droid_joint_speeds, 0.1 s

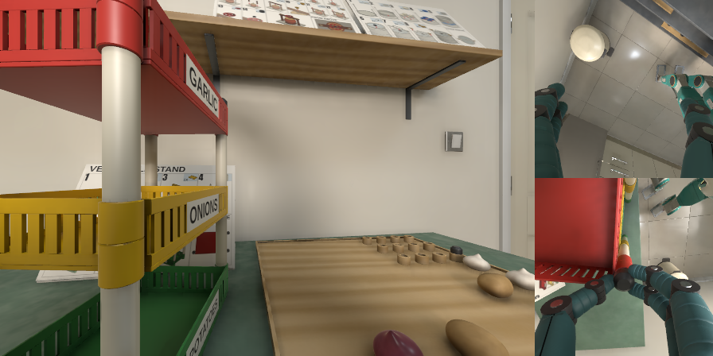R joints 142 28 -88 59 -51 102 93, 441 59 1238, 1 0 -100, -86 50 -1, 12, tips 0 -18 145, 12 13 146, -12 11 146. L joints 100 134 -73 115 -66 101 -84, 234 522 1115, 0 0 -100, 0 -100 0, 126, tips 0 75 145, 12 -74 147, -12 -74 147. Torso joints 465. Base. Head -36 0. Camera 180 -53 1086, 81 -59 0, -59 -81 0

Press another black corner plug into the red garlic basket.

[-0.01, -0.03, 0.00, -0.05, 0.00, 0.01, -0.03, 1.00, 0.000, 0.000, 0.000, 0.000, 0.000, 0.000, 0.000, 0.000, 0.000, -0.01, -0.02, -0.01, -0.01, -0.01, -0.01, 0.00, 0.00, 0.000, 0.000, 0.000, 0.000, 0.000, 0.000, 0.000, 0.000, 0.000, 0.001, 0.000, 0.000, 0.00, 0.00, 0.00]
